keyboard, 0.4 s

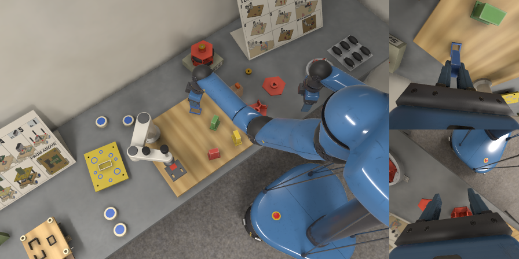R 382 1266 680, 0 100 0, -12 0 -99, 64. L -72 1291 709, -18 98 5, -30 0 -95, 19. Base. Camera 1400, -5 91 41, 100 5 0

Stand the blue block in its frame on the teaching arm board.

L> f17 q2 x19
